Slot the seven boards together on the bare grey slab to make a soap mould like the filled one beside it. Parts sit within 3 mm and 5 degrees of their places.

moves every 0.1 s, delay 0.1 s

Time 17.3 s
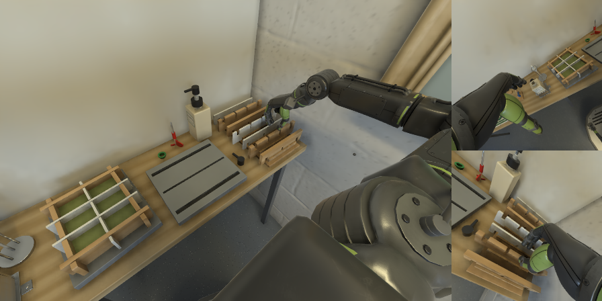C548 R546619391500600500438500579025t515527624i524567625m506567625r490540566l479539559e604559312 L413541231500600500565500424096t515512623i521394624m504394625r487393622l472396602e409518143 E459547

hold
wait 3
R498498500
hold
hold
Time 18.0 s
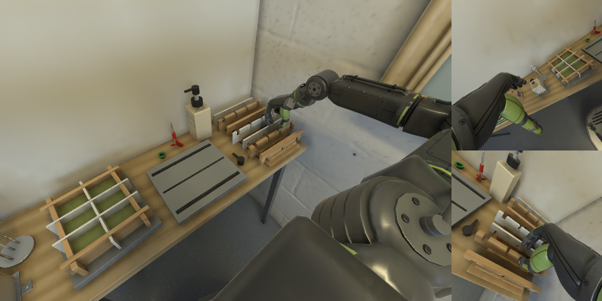C548 R545619391500600500438500579026t515527624i524567626m506567626r490540566l479539560e604559312 L413541231500600499565500424096t515512623i521394624m504394625r487393622l472396602e409518143 E459547

hold
R499501500
R499504500500501500500
R500508499
R500511499500501500500
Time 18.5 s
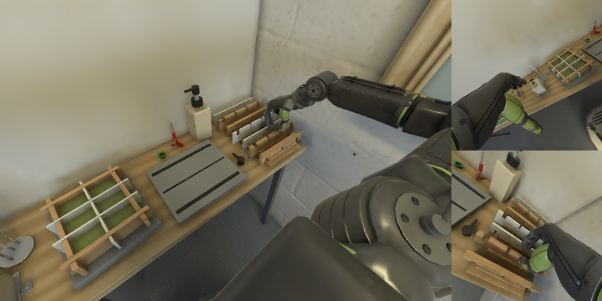C548 R545621390500600500439500579026t515527624i524567626m506567626r490540566l479539560e604559313 L413541231500600500565500424096t515512623i521394624m504394625r487393622l472396602e409518143 E459547

R500513500
R500515500
R500515500
R499512500t500505500i500494500m500494500e498504502
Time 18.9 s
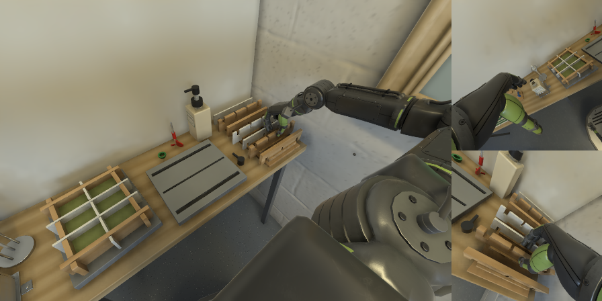C548 R546627390500600500440500580026t515527624i524567626m506567626r490540566l479539560e604558314 L413541231500600500565500424096t515512623i521394624m504394625r487393622l472396602e409518143 E459547

R498508500e499504501
R499505500t500505500i500494500m500494500e499499502
Rt500504500i500494500m500494500e499497502
Rt500504500i500494500m500494500
